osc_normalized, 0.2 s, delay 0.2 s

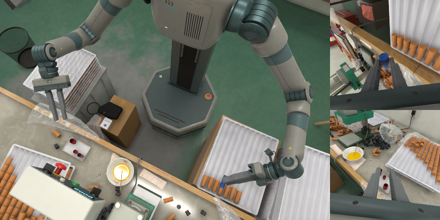R 607 -325 221, 68 46 -57, 55 -83 0, 24. L 533 415 100, 49 -65 -58, -5 65 -76, 24. Base. Camera 699 189 1136, -31 -14 -94, -42 91 1

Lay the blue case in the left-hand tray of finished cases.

[-0.028, -0.099, -0.072, -0.019, 0.027, -0.001, 0.62, -0.183, 0.225, -0.124, 0.416, -0.064, 0.014, 0.72, 0.000, 0.000, 0.000]
